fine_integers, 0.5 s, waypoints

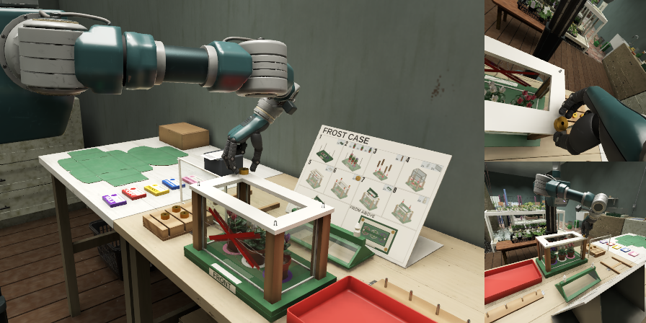R 535 -35 214, 1 0 -100, -92 38 -1, 31, tips 15 24 125, 24 70 125, 7 70 125, -10 40 66, -21 39 60. Base. Camera -129 -849 565, 60 74 -30, 78 -63 1
53539,-3541,21354,-17413,26124,-99,3107,1506,2374,12458,2406,6953,12529,672,7009,12545,-983,3989,6609,-2107,3880,5976,0,0,0

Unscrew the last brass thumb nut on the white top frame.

53463,-3542,21237,-2385,31228,-63,2068,1511,2922,12458,2405,6443,12529,671,6492,12544,-982,4089,6609,-2104,3977,5977,5,-9,1
